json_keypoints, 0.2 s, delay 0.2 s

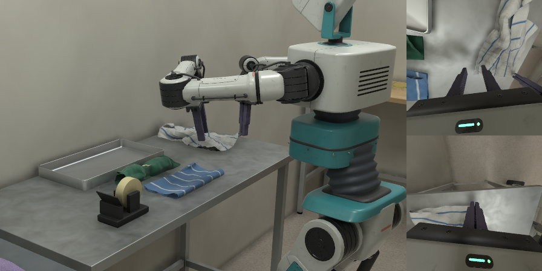R 508 -131 854, 0 3 -100, -100 3 1, 2. L 491 110 896, 2 -29 -96, 54 -80 26, 44. Base. Camera -838 1486 1446, 67 -69 -28, -71 -70 3
{"right": {"points": [509.1, -134.4, 973.7, 519.4, -130.9, 853.7, 497.6, -130.4, 853.8]}, "left": {"points": [488.8, 145.3, 1010.9, 508.1, 84.5, 904.4, 473.7, 135.8, 888.0]}, "base": [0.0, 0.0, 0.000]}

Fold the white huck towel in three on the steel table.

{"right": {"points": [509.0, -134.5, 973.7, 519.9, -130.9, 853.7, 497.1, -130.4, 853.9]}, "left": {"points": [478.5, 125.3, 1013.5, 508.7, 85.6, 899.8, 455.9, 120.6, 891.5]}, "base": [-0.1, 0.0, 0.000]}
